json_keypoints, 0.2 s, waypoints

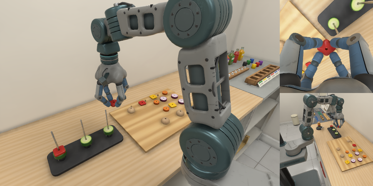R 583 104 170, 1 0 -100, 100 5 1, 30, tips 0 -25 156, 25 0 156, 0 24 156, -24 0 156. Base. Camera 115 343 516, 67 -53 -52, -62 -78 -1
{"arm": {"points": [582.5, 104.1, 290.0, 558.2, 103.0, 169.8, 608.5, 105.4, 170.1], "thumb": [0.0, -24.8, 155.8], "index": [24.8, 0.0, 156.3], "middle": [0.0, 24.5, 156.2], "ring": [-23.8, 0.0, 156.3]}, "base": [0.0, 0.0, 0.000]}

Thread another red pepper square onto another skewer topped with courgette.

{"arm": {"points": [582.5, 153.4, 303.7, 564.4, 153.4, 183.8, 600.1, 154.1, 183.7], "thumb": [0.0, -17.9, 153.1], "index": [11.9, -1.0, 151.0], "middle": [0.0, 11.8, 150.8], "ring": [-10.9, -1.0, 150.4]}}
